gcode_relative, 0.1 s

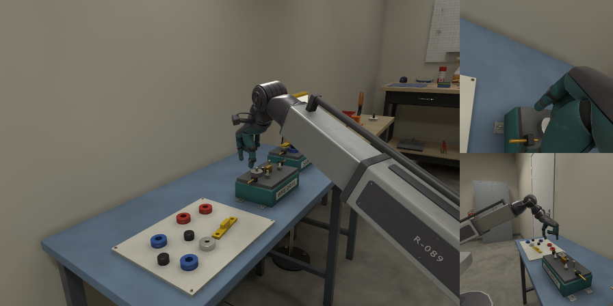R 769 12 953, 1 -1 -100, 99 -17 1, 29, tips 15 14 122, 15 81 123, 6 36 87, -8 31 78, -18 32 70. Base. Camera 53 509 1255, 81 -50 -31, -53 -85 -2

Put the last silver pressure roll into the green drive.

G91 G1 X-12.7 Y19.4 Z-5.1 A0.0 B0.0 C0.0 S28.9
M100 (little) -0.3 1.0 0.9
